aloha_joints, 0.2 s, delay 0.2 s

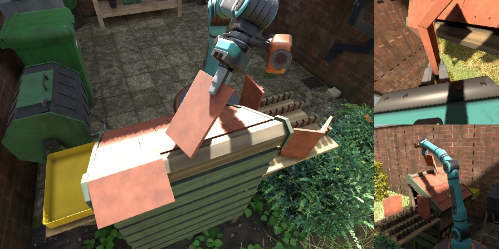R joints -33 10 63 -28 73 -34, 778 338 1254, 69 -10 -72, -65 35 -67, 11. Base. Camera 1204 502 1630, -57 -34 -75, -51 86 0
[-0.568, 0.182, 1.092, -0.492, 1.268, -0.602, 0.10, 0.000, 0.000, 0.000]

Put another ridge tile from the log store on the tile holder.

[-0.655, 0.093, 1.128, -0.250, 1.340, -0.842, 0.05, 0.000, 0.000, 0.000]
